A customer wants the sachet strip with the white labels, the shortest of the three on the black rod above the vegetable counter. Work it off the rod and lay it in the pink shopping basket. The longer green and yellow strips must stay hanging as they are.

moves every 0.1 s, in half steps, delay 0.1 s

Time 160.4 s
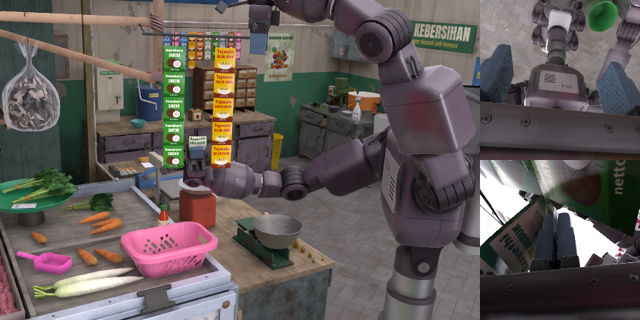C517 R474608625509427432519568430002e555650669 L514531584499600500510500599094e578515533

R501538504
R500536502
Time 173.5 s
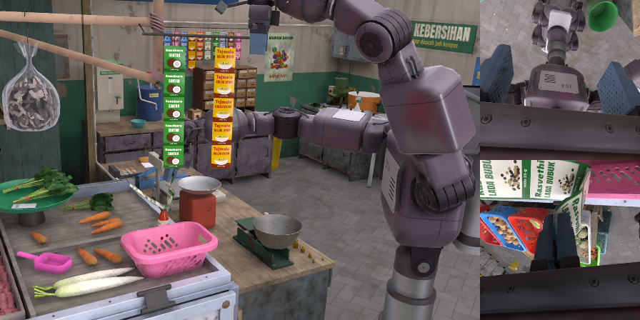C517 R448648658472594481582534547002e546600683 L514531584499600500510500599094e578515533

hold
R500500500
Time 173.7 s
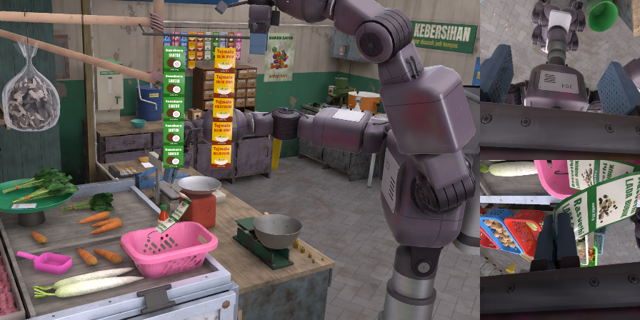C517 R448649658474595483582531547002e545600681 L514531584499600500510500599094e578515533

hold
hold
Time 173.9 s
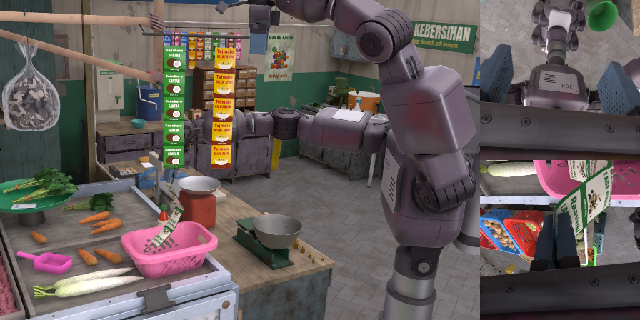C517 R448649658474595483583531547002e545600680 L514531584499600500510500599094e578515533

hold
hold
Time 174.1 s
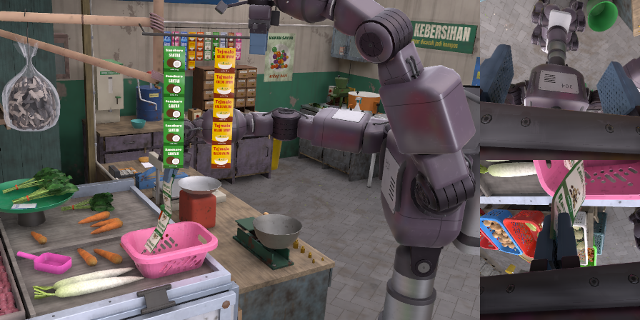C517 R448649658475595483583530547002e545600680 L514531584499600500510500599094e578515533

hold
hold
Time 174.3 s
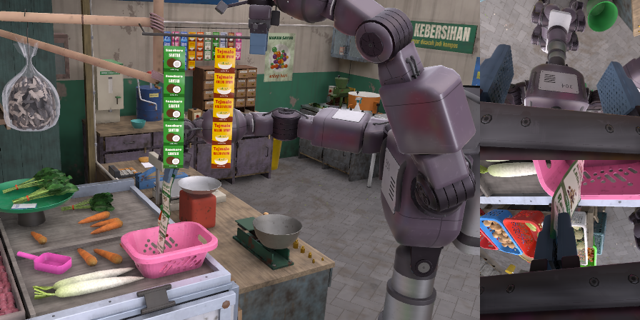C517 R448649658475595483583530547002e545600680 L514531584499600500510500599094e578515533

hold
hold
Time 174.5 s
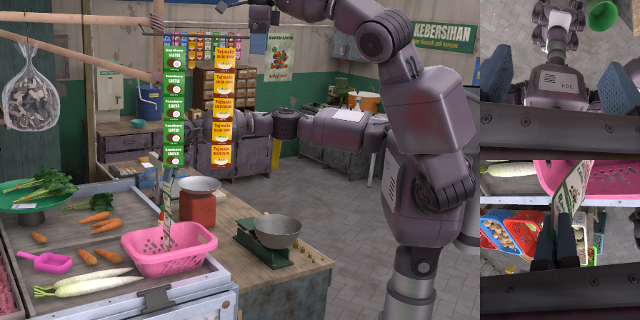C517 R448649658475595483583530547002e545600680 L514531584499600500510500599094e578515533

hold
hold
